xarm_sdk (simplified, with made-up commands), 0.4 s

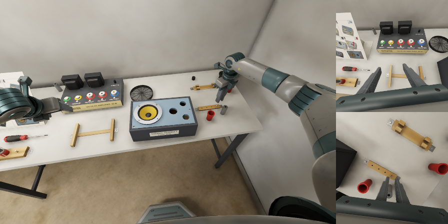R 702 -388 71, 0 0 -100, 41 -91 0, 21. L 585 425 211, 56 14 -82, 24 -97 0, 78. Base. Camera 131 -8 724, 61 -7 -79, -11 -99 0
right.set_servo_cartesian([701.6, -387.6, 71.4, 180.0, 0.2, 24.1])
right.set_gripper_position(136)
left.set_servo_cartesian([585.4, 424.8, 211.3, -180.0, -34.9, 13.8])
left.set_gripper_position(517)
base.move(0.0, 0.0, 0.0)

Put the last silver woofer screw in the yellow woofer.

right.set_servo_cartesian([701.8, -386.8, 61.6, 179.9, -0.1, 24.1])
left.set_servo_cartesian([585.3, 424.6, 211.4, -180.0, -34.9, 13.8])
base.move(-0.2, 0.1, 0.0)
